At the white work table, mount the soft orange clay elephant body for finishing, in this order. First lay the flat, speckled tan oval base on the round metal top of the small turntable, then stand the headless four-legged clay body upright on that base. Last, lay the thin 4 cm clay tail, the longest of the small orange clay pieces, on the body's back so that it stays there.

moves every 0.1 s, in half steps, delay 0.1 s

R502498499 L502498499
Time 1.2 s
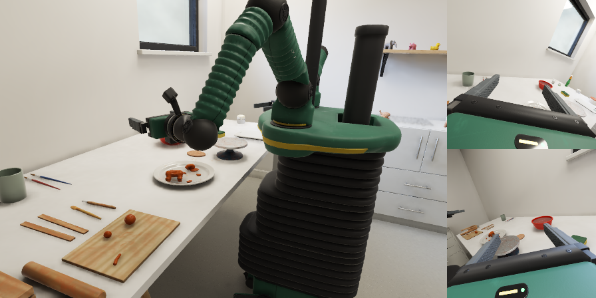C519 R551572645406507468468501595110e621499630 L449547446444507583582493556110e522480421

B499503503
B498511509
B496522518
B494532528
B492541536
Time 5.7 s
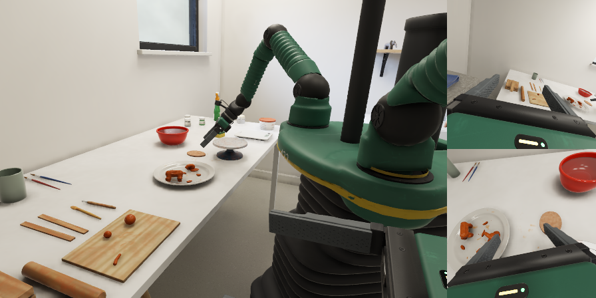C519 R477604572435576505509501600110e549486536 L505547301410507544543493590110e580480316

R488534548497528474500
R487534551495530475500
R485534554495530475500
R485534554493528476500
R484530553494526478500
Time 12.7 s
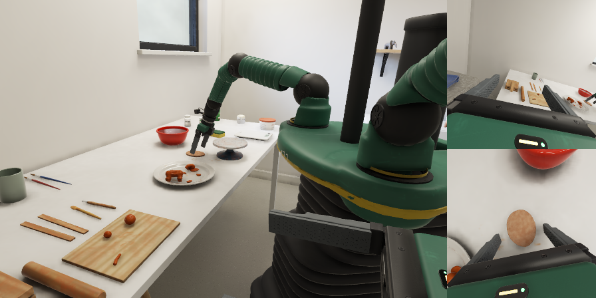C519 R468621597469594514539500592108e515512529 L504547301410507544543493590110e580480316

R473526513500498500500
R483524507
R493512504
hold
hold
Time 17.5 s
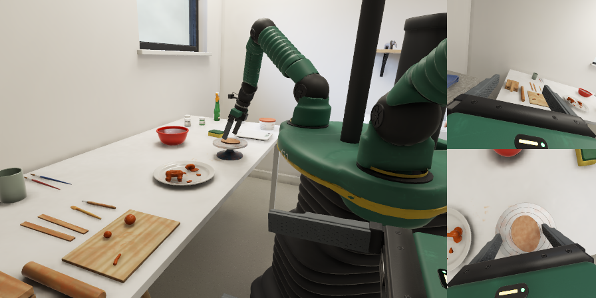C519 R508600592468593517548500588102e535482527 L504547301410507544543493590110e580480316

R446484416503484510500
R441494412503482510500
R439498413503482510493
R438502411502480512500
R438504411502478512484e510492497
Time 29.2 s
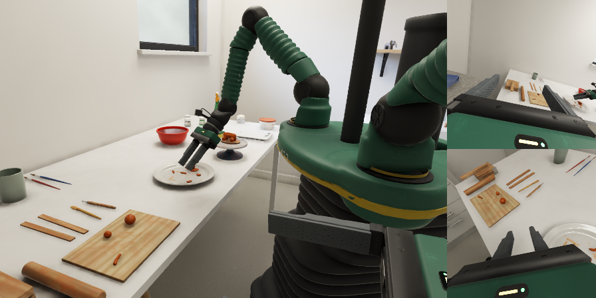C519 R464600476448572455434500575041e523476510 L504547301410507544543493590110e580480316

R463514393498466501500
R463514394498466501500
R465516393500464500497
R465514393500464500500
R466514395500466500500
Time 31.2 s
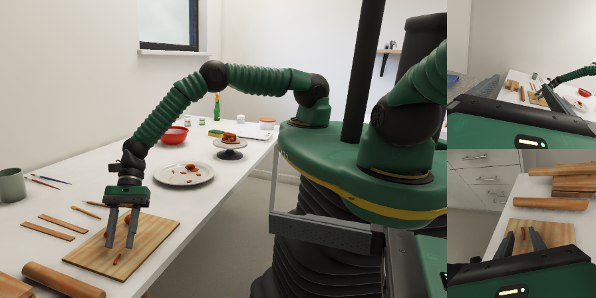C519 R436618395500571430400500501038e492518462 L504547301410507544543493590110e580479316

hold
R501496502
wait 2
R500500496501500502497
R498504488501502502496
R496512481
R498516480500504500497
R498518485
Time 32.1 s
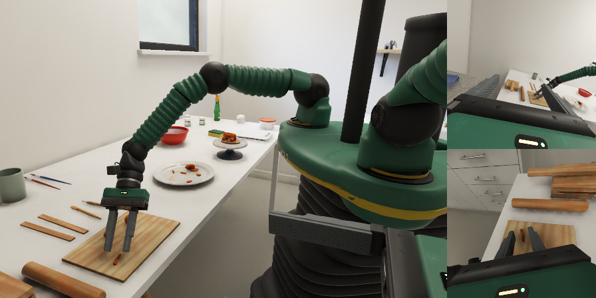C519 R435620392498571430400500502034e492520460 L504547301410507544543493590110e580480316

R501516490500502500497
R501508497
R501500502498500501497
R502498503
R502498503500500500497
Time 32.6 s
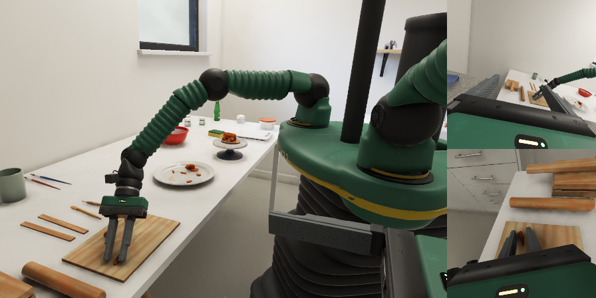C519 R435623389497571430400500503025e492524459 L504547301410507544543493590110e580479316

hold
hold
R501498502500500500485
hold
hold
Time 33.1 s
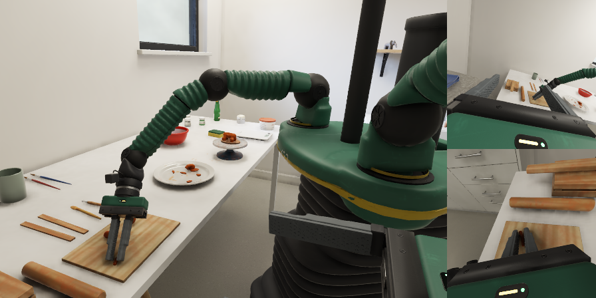C519 R435623390498571430400500503009e492524458 L504547301410507544543493590110e580480316

hold
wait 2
R503478501
R502454503
R507432517500506500500
R513424536500512500500
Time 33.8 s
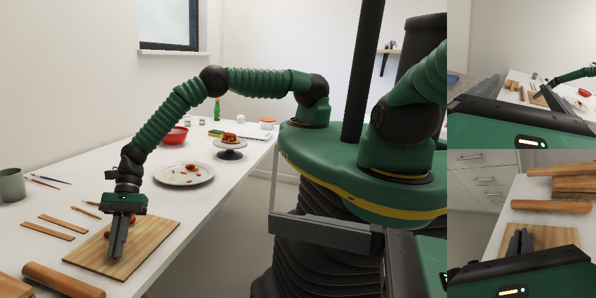C519 R435619390497571430400500504005e493520459 L504548301410507544543493590110e580480316

R521432562498520501500
R528448583500528500500
R531460592499530498500e527422568
R533464592499530498500
R530468582499526498500
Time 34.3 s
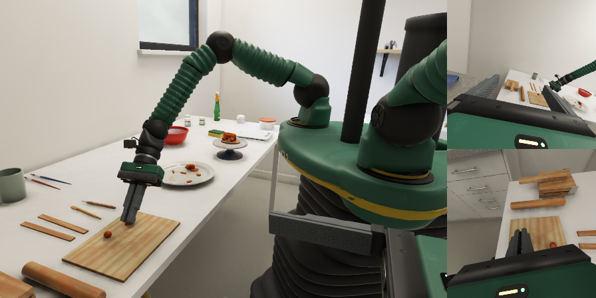C519 R440605406483571432403499524005e498496473 L504547301411507544544493590110e580480316

R525472569500522500500
R517480550500516500500
R512486534499512498500
R508492518
hold
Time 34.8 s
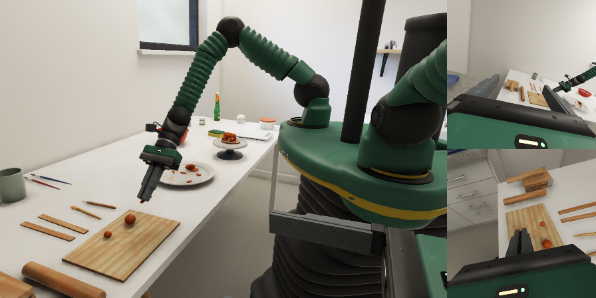C519 R445599422470571436409500542005e505486487 L505547301410507544544493590110e580480316

hold
hold
R507494524500506500500
R514492549500512500500
R520488576500518500500
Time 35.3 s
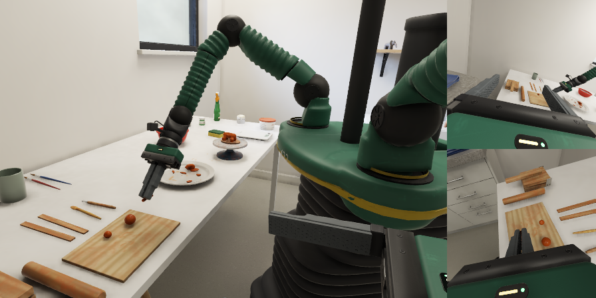C519 R446598424470571437410500544005e506485488 L504548301410507544543493590110e580480316

R525486594500524500500
R528486603500526500500
R529486608500528500500
R530486610500528500500
R531486609500528500500
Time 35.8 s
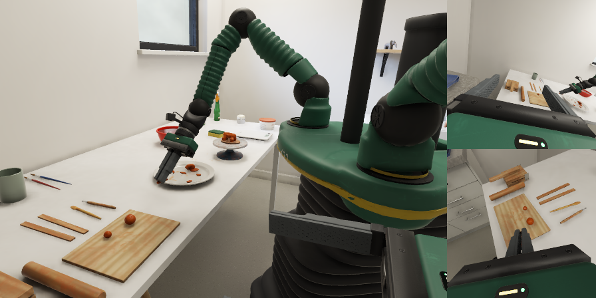C519 R452595451455571446423500564005e518476501 L504547301410507544544493590110e580480316

R533486608500528500500
R533486608500528500500
R533486608500528500500
R534486609500528500500
R536486608500528500500
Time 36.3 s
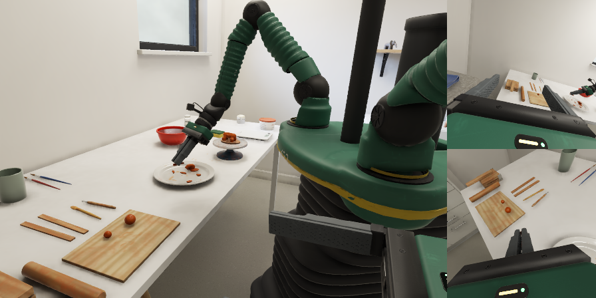C519 R460592476444571458440499580005e527470506 L504547301410507544544493590110e580480316

R539486606499530498500
R542486607499530498500
R542486607500530500500
R544486606500530500500
R545484605500530500500
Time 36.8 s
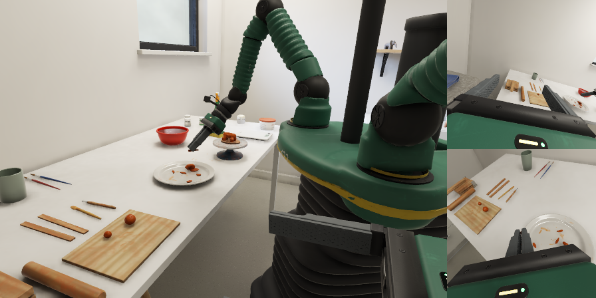C519 R471588507434571476466500594005e540466511 L504547301410507544544493590110e580480316

R548484606500530500500
R550486605500530500500
R553484603500532500500
R557484601500532500500
R559484600502532499500
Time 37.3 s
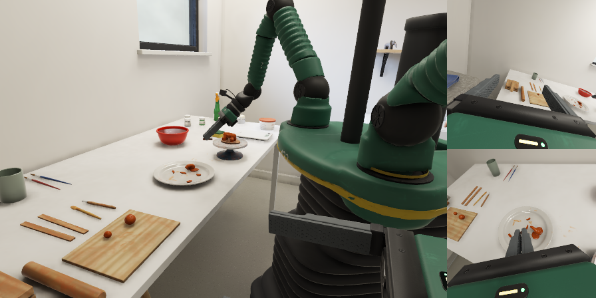C519 R484585535430571495494500600005e548464513 L504547301410507544544493590110e580480316

R560486599502532499500
R562486598500532500500
R564488597500532500500
R566492596500532500500
R569496594500530500500
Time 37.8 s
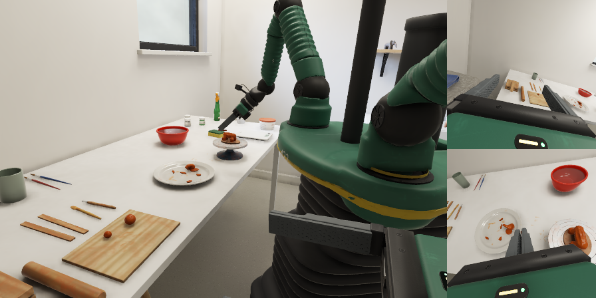C519 R500581560432571515522500597005e554464515 L504547301410507544544493590110e580480316

R571500593502530499500
R569506590502528499500
R562512578502524499500
R553516566500518500500
R539516549500512500500
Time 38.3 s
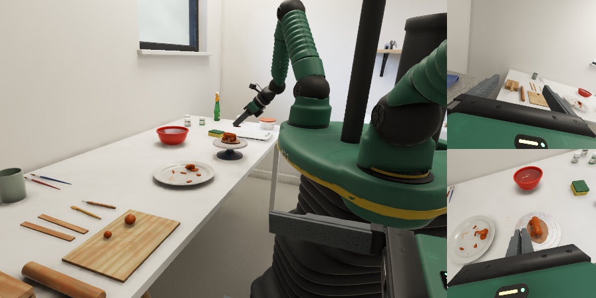C519 R516583581437572530543500590005e557467521 L505547301410507544544493590110e580480316

R528514533502508499500
R513506515
R505500504
hold
hold
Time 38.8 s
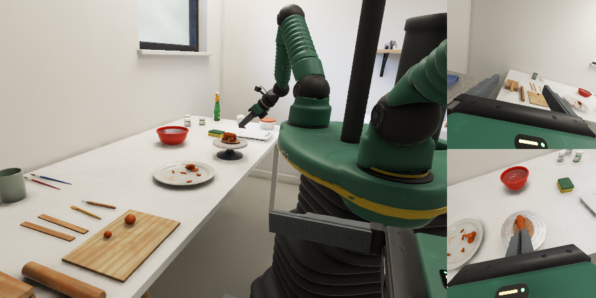C519 R522586589439572534549500587005e559470525 L505547301410507544543493590110e580480316

hold
hold
hold
R499500498
hold
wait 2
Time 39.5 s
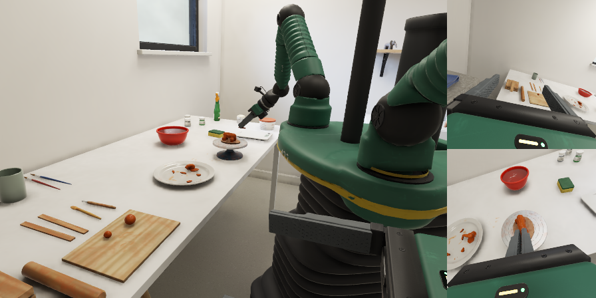C519 R522586588439572535549499587005e558470525 L504547301410507544543493590110e580480316

R485502511
R466508521e492514514
R448512529
R443514534
R452518529501502502500
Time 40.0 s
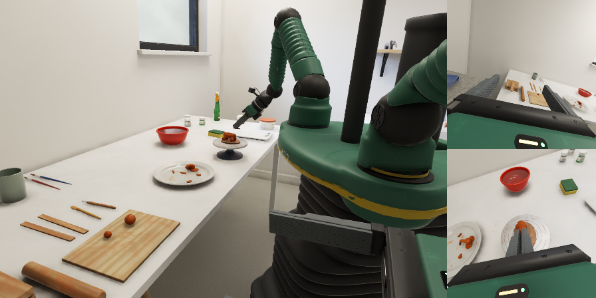C519 R514588593439572534549500587005e556473528 L505547301410507544544493590110e580480316

R467522519
R485520511
R496516505500500500500
R500508500
R502502499500500500509
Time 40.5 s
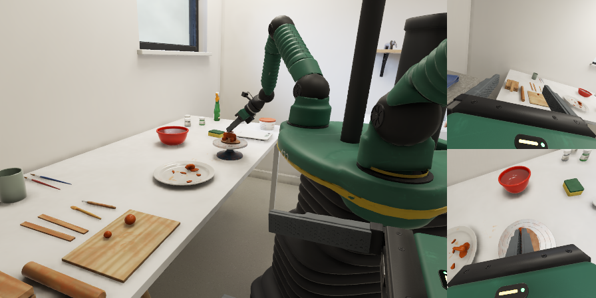C519 R507594597439571535549500587005e552479532 L504547301410507544544493590110e580480316

R502498499
hold
hold
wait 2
R505480497
R512460493500500500511
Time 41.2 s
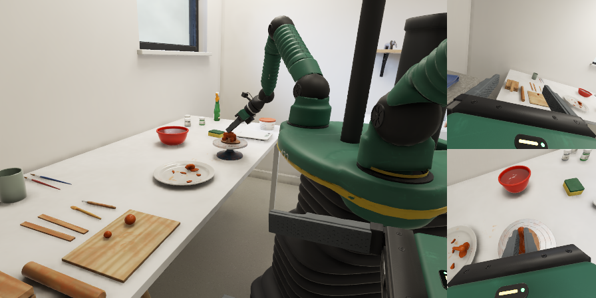C519 R508593597439571535550500587014e553478532 L504547301410507544543493590110e580480316

R528446484
R545442475500500500520
R561446466
R568456462498500501516
R565466465
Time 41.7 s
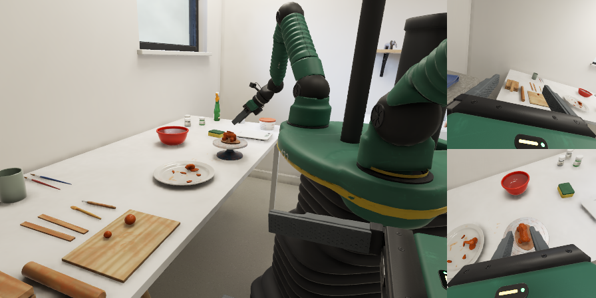C519 R518581591439571535550499587049e557469524 L504547301410507544543493590110e580480316

R554472470498498501505
R540480477
R526486485
R514494492500500500500
hold
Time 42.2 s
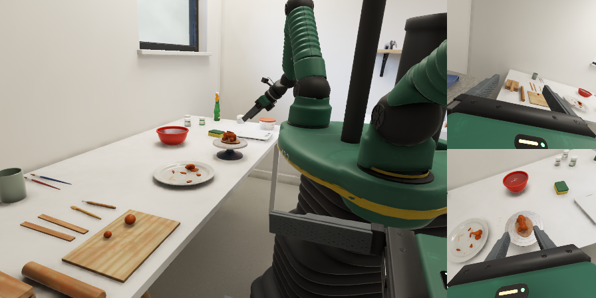C519 R529575584439571535550500587060e563463517 L505547301410507544543493590110e580480316

hold
R501498502
hold
hold
hold
hold
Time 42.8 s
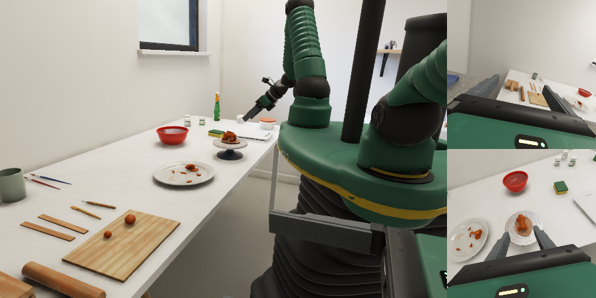C519 R529575584439571535550500587060e563463516 L505547301410507544543493590110e580480316

hold
hold
hold
hold
hold
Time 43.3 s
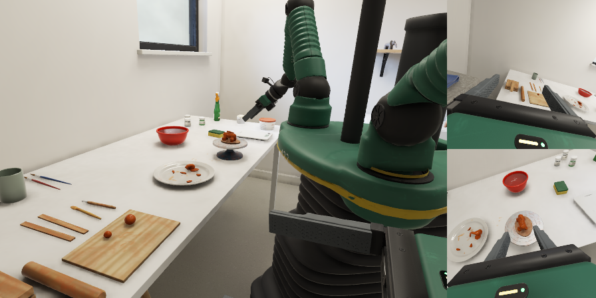C519 R529575584439571535550500587060e563463516 L505547301410507544543493590110e580480316

done
